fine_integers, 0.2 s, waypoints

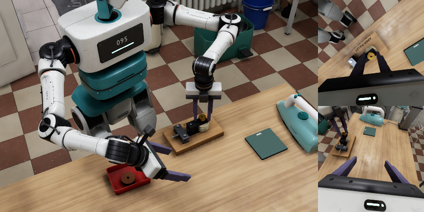R 625 -130 1060, 12 69 -71, 98 -17 0, 110. L 455 140 956, 0 0 -100, 66 75 0, 41. Base. Camera 1206 -596 2078, -57 41 -71, 61 79 -4
62507,-13046,105990,-19331,-16217,-7959,10973,45452,14040,95550,-11098,-29385,-21,4101,0,0,0

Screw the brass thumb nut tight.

62521,-13068,105982,-19350,-16214,-7958,10973,45453,14041,95550,-3932,-31161,-18,4101,-3,3,0
